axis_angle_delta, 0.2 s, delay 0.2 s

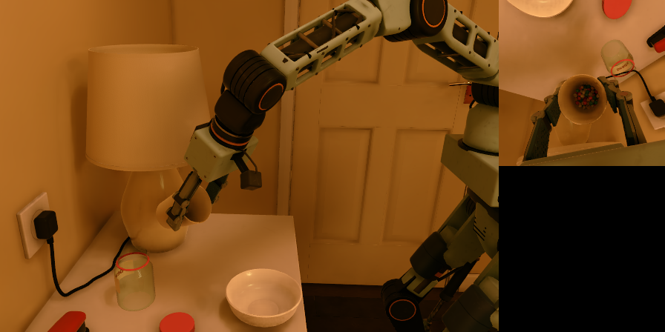R 693 296 956, 40 -29 -87, 57 82 -1, 66. Camera 566 958 1296, 3 -93 -35, -100 -4 1

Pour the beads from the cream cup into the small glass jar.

position: 6.4 3.2 -0.4; rotation: -0.19 -0.47 0.86 25.2; gripper: 5.6
